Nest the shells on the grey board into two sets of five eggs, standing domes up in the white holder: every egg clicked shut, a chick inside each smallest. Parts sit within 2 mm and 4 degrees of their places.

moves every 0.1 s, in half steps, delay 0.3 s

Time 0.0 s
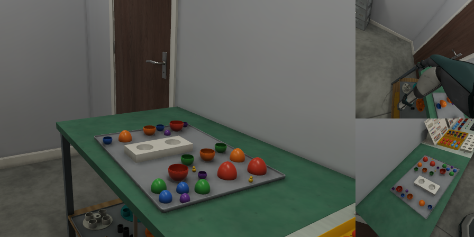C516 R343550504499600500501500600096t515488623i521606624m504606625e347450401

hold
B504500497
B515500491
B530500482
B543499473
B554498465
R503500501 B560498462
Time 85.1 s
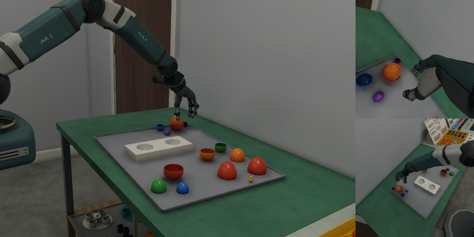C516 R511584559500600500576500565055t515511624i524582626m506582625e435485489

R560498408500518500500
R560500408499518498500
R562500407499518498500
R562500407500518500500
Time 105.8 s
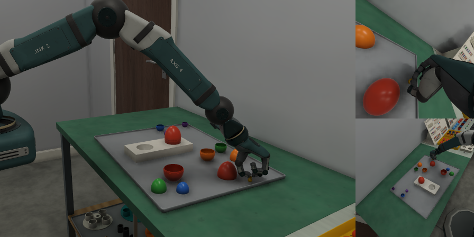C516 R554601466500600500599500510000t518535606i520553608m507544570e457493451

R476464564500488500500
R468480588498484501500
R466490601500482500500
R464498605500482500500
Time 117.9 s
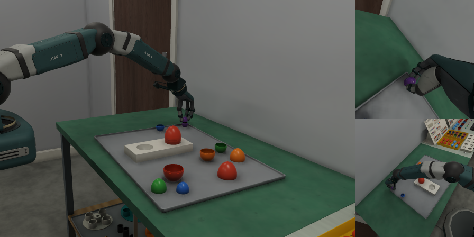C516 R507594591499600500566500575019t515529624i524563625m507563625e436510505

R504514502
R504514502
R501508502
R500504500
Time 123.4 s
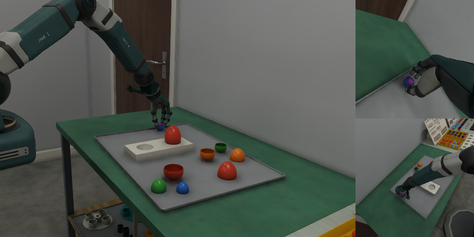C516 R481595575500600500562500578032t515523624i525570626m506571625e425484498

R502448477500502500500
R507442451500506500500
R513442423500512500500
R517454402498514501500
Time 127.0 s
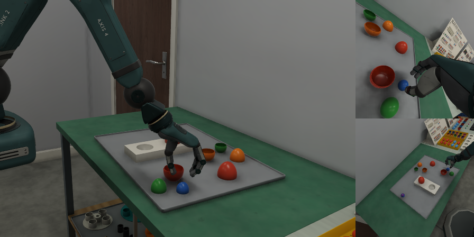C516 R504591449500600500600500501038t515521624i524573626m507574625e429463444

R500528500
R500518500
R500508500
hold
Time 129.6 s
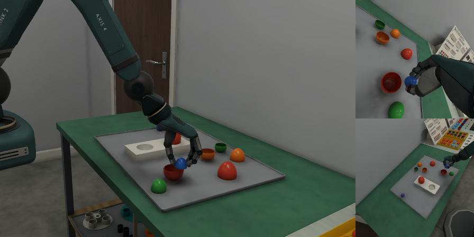C516 R501583461500600500599500512025t515526624i524566626m507567625e420459449

R480486616501474502500
R481490618501474502500
R480492619502474499500
R480494619502476499500
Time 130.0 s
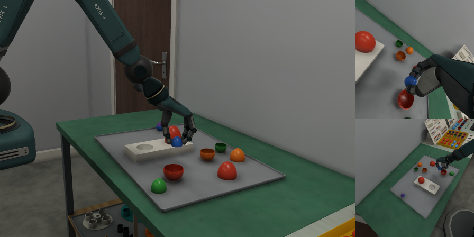C516 R498577483500600500595500530025t515526624i524566626m507567625e416457455

R480498619501476502500
R480500619501476502500
R480502619502476499500
R477500618502478499500
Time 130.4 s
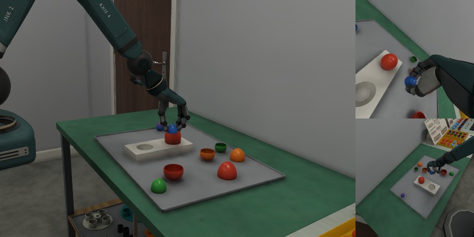C516 R494575505500600500589500546025t515526624i524566626m507567625e416459462

R477502618502480499500
R479502617503480501500
R479504617500480500500
R479508614500482500500
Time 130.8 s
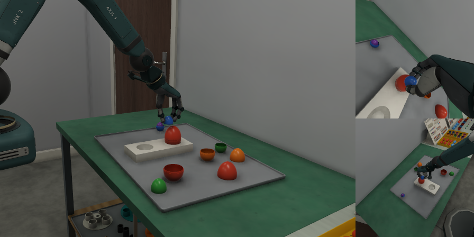C516 R490575529500600500580500560025t515526624i524566626m507567625e418462471

R479514614502482499500
R480522611502484499500
R479530605502486499500
R482540589502488499500
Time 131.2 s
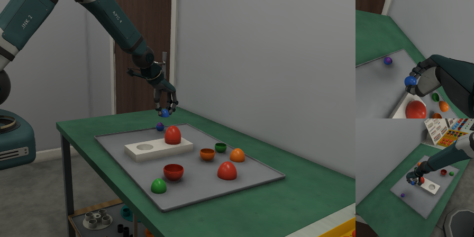C516 R485576555500600499569500572025t515526624i524566626m507567625e420469482

R488546564502492499500
R493544538500496500500
R496534519
R497520507502500499500
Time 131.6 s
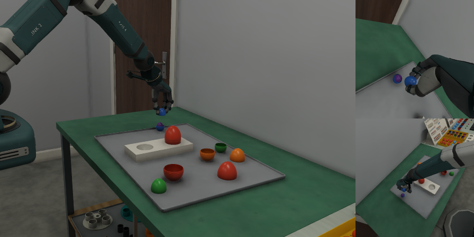C516 R482584572500600500563500578025t515526624i524566626m507567625e423478493

R498510501
hold
R500500500
hold
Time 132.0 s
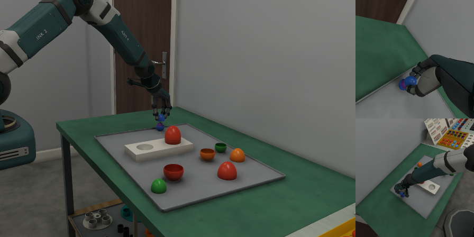C516 R481589575500600500562500578026t515526624i524566626m507567625e424481496

R500504500
R500512500
R501520502
R501526502
R500524500
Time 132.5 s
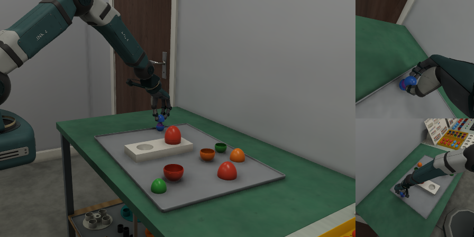C516 R481589575500600500562500578026t515526624i524566626m507567625e424482496

R500516500
R500506500
R500502500
hold
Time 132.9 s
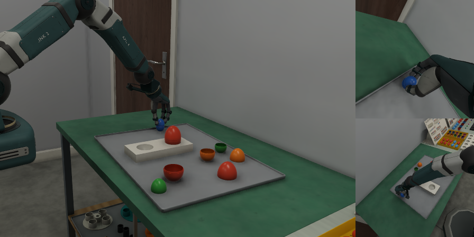C516 R481594575500600500562500578026t515525624i524566626m507567625e425484497

hold
R500506500t502514497i499492498m499494498
R500512500t503522494i499488497m499490497
R500516500t504527492i498486496m499488496
R500522500t504527491i498486495
R499524498
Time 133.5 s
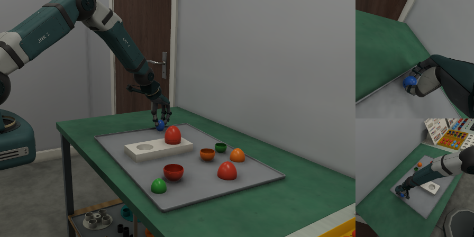C516 R481595575500600501562499578025t515526624i524565626m506566625e425485498

R499528498t502527491
hold
hold
R499510498
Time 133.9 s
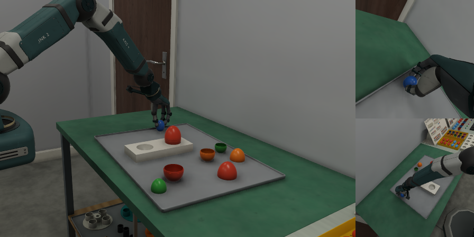C516 R481595575501600501562499578024t516526624i524565625m506565624e426485498

R499494498
R500484500
R502472496
R513458487500502500500t503519495i498490498m500492497
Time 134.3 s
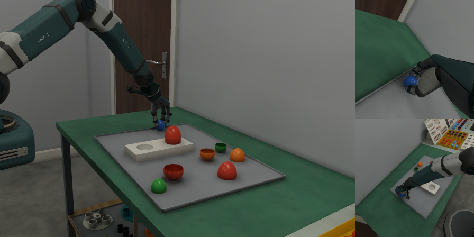C516 R481595575500600501562499578024t515526624i524564625m506566625e425485498

R528452473500506500500i498491498
R549458453500512500500
R564466436500516500500i498490497
R575478427500518500500
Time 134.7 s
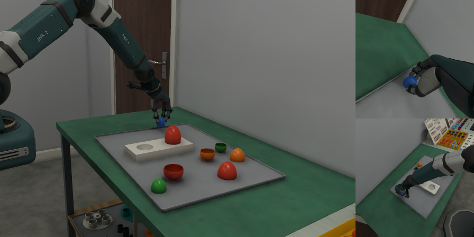C516 R483589573500600500563500578024t514526624i524565626m506566625e424481494

R578486425500518500500
R580494424500518500500
R579498422500518500500
R578500421498518501500t503519495
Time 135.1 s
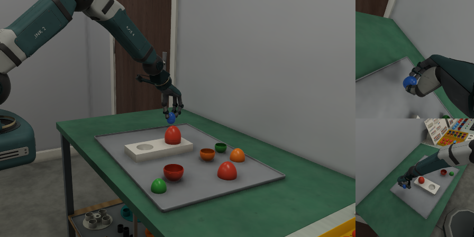C516 R496583561500600500571500570024t515526624i524565626m506566625e428478487

R579500422500518500500
R581500421500518500500
R581502421500518500500
R577502424500516500500
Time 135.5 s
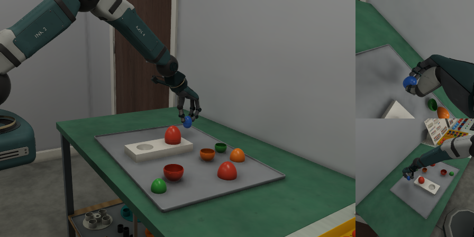C516 R515582544500600500581500558024t515526624i524565626m506566625e435479481

R572504427499516498500t502520494i498489496
R562508437500514500500
R549512450500510500500t502519495i498490497
R532516468499506498500
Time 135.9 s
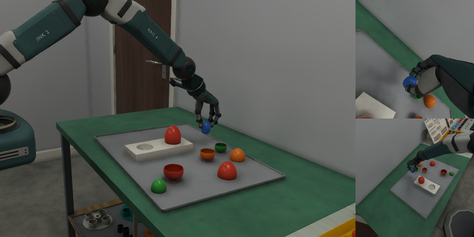C516 R529582531500600500587500549024t515526624i524565626m506566625e442483476

R516516481
hold
hold
hold
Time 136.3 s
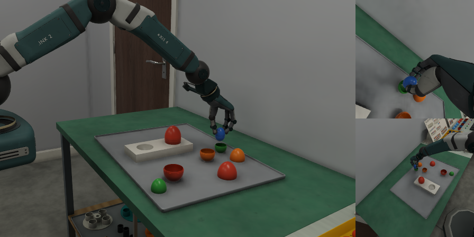C516 R538585522500600500590500543025t515526624i524565626m506566625e446486474

R502506499
R503514501
R503524501
R501530502
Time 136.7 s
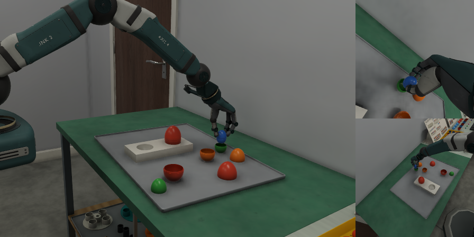C516 R538586522500600500590500543025t515526624i524565626m506566625e446487474

R500528500
R500524500
R500516500
R500508500
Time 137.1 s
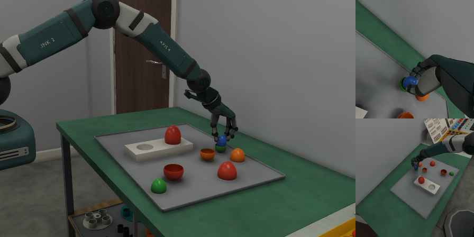C516 R538592522500600500590500543025t515526624i524565626m506566625e448490475

R500502500
hold
hold
Rt501510498i500495499m500496499
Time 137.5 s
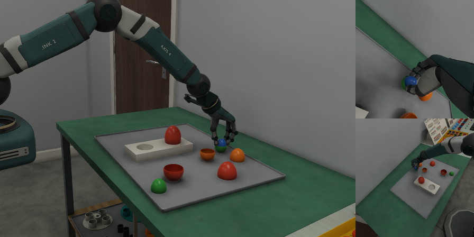C516 R538594522500600500590500543025t515526624i524565626m506566625e449491475

Rt499500500i500499500m500499500
Rt500498500i500502500m500502500
Rt500496500i499504500m500504500
Rt501494500i500509500m500508500
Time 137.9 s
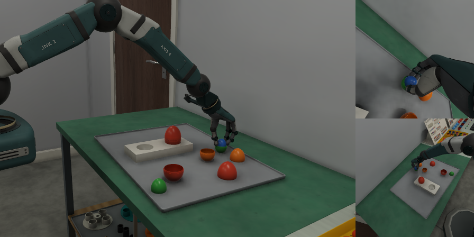C516 R538594522500600500590500543026t515525625i524566626m506566625e449491475

hold
Rt500498500i500504500m501503500
hold
R500494500
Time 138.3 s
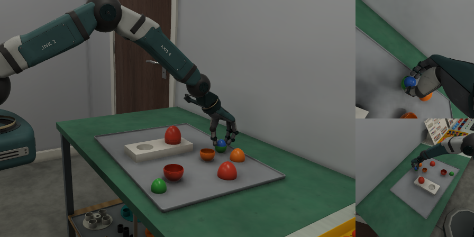C516 R538594522500600500590500543039t515519625i524573626m506573625e449491475

R499482498500502500500
R494470490
R482462476500504500500
R467464455500506500500
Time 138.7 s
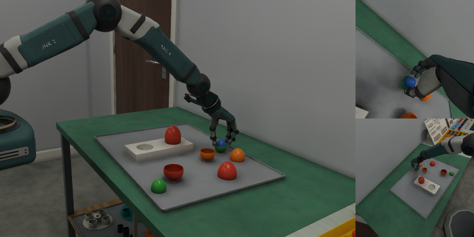C516 R538592522500600500590500543040t515519625i524574626m507574625e448490475

R451472434500508500500
R443482420500508500500
R438492416498510501500
R439498413499510503500
